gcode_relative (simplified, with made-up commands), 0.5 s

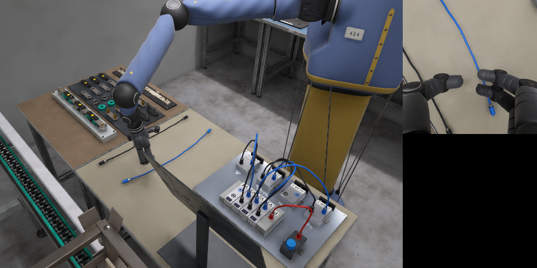R 614 -773 85, -21 10 -97, 87 48 -14, 23, tips 0 -23 159, 15 22 160, -15 22 160. Base. Camera 1529 -246 1087, -73 -23 -65, -31 95 2

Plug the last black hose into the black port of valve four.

G91 G1 X32.4 Y-112.7 Z11.0 A-8.2 B-8.1 C16.9 S23.0
